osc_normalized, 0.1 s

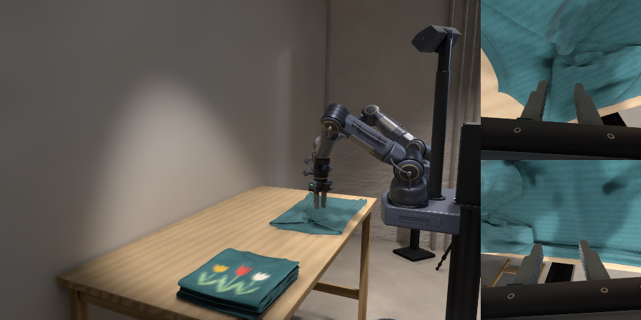R 490 -152 142, -26 25 -93, 0 -97 -26, 46. L 440 103 99, 0 0 -100, -44 -90 0, 34. Base. Camera -111 1883 604, 47 -87 -16, -88 -48 0

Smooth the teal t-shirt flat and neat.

[0.000, 0.000, 0.000, 0.000, 0.000, 0.000, 0.16, -0.002, -0.009, -0.073, 0.000, 0.000, 0.000, 0.38, 0.000, 0.000, 0.000]
